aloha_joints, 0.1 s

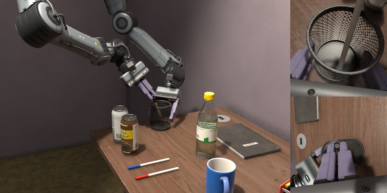R joints 37 32 -101 105 23 -67 -57, 401 -46 876, 63 10 -77, -51 -70 -51, 8. L joints 18 -3 7 38 -67 -40 135, 422 12 772, -3 -77 -64, -100 4 0, 78. Torso joints 727. Base. Camera 788 -1109 1269, -34 88 -33, 93 36 0
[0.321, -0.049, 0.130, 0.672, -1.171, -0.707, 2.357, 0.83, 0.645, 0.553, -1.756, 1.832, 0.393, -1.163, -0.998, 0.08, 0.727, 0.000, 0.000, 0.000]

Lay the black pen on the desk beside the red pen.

[0.321, -0.049, 0.130, 0.672, -1.171, -0.707, 2.357, 0.79, 0.660, 0.606, -1.709, 1.954, 0.356, -1.234, -1.014, 0.05, 0.727, 0.000, 0.000, 0.000]
